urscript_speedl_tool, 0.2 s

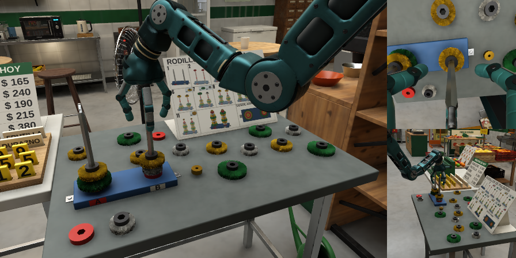R -119 262 632, 0 100 0, 97 0 -26, 79, tips 0 -48 153, 41 24 153, -42 24 153. Base. Camera 452, -1 42 91, 100 2 0

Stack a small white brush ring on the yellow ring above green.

speedl(in_tool([-0.012, 0.006, -0.198, 0.00, 0.00, 0.00]), a=5)
rq_move(103)
set_thumb([0.000, 0.000, 0.000])
set_index([0.000, 0.000, 0.000])
set_middle([0.000, 0.000, 0.000])
set_base([0.000, 0.000, 0.00])
